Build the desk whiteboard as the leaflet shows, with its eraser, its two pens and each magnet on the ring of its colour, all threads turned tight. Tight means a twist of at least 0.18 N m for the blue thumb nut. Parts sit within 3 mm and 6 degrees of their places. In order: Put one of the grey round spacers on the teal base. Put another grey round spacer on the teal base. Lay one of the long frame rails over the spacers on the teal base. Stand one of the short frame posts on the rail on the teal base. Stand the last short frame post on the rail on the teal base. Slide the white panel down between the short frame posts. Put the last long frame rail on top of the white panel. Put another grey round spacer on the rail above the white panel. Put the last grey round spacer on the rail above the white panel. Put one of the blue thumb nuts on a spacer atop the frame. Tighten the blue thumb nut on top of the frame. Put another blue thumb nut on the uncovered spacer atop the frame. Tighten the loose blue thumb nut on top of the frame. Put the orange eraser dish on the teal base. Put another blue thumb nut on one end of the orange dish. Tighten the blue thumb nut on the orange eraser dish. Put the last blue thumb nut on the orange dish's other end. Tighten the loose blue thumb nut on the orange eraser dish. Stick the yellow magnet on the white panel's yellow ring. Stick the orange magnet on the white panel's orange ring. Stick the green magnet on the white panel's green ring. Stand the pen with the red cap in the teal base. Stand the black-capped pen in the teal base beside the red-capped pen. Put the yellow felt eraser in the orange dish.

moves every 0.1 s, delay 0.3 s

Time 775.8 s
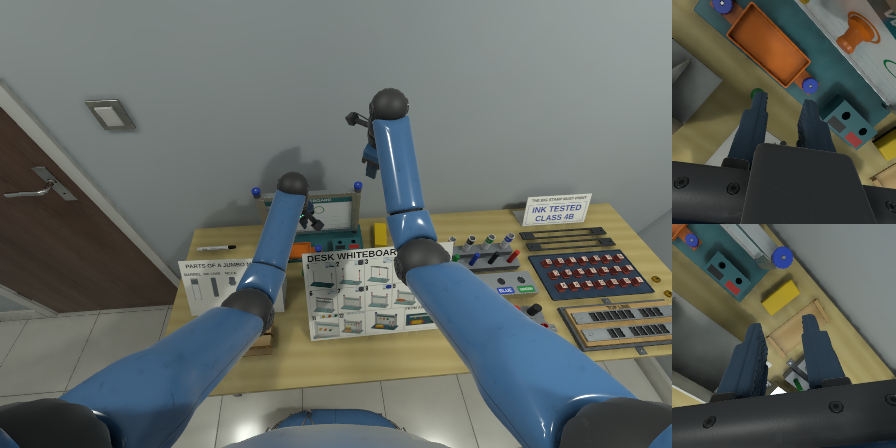C552 R526633405500596530548474584033e538615319 L469682391493598519580494559030e456633301 E500552

B506543427
B506543428
B505541430
B504538435
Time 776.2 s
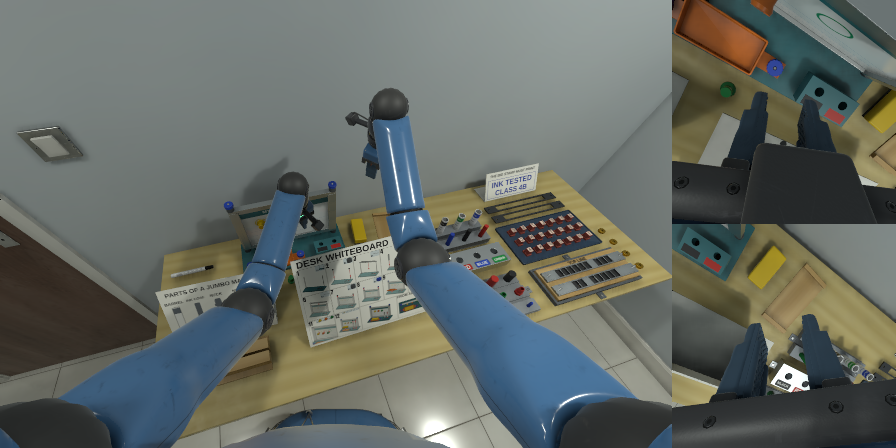C552 R526633405500596530548474584033e539615318 L469682391493598519580494559030e457633302 E500552

B504533443
B503528453
B502521464
B501513477
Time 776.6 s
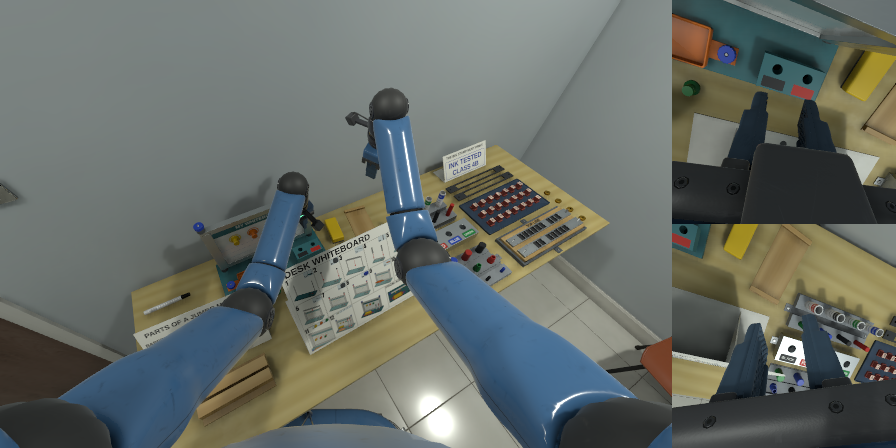C552 R526633405500596529548474584033e539615318 L469682391493598519580494559030e457633302 E500552

B501505490
hold
hold
hold
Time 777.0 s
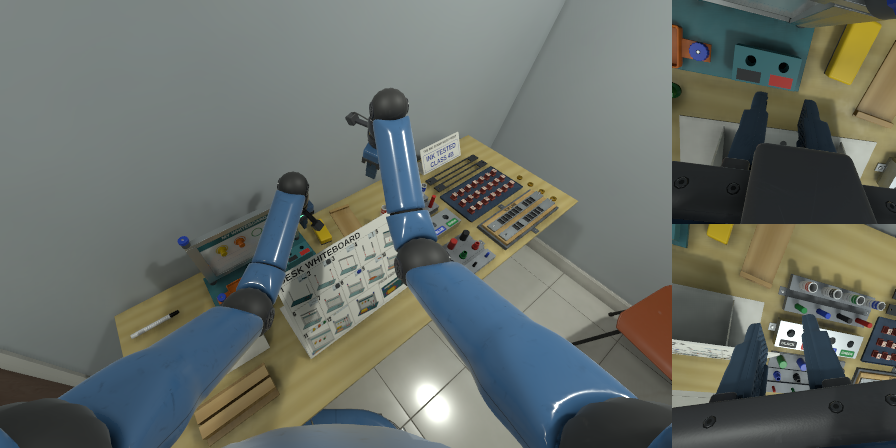C552 R526633405500596529548474584033e540615318 L469682391493598519580494559030e458633302 E500552

hold
hold
hold
hold
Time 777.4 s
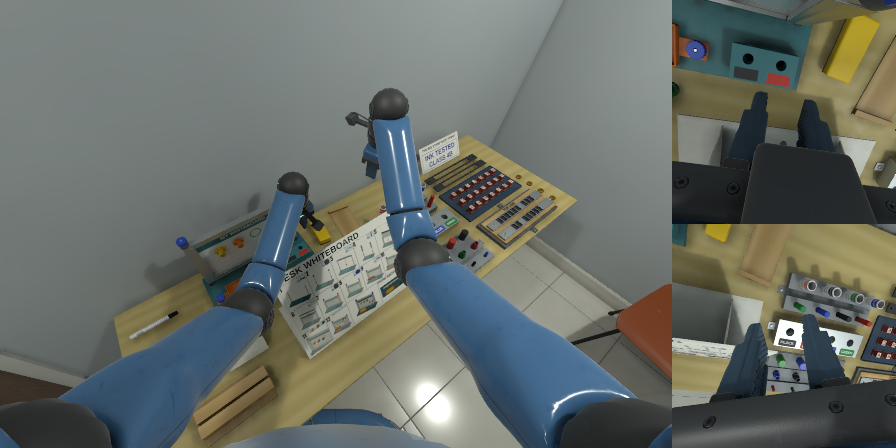C552 R526633405500596529548474584033e539615318 L469682391493598519580494559030e456633302 E500552

hold
hold
L496504496499496498500
L492509491498492495510
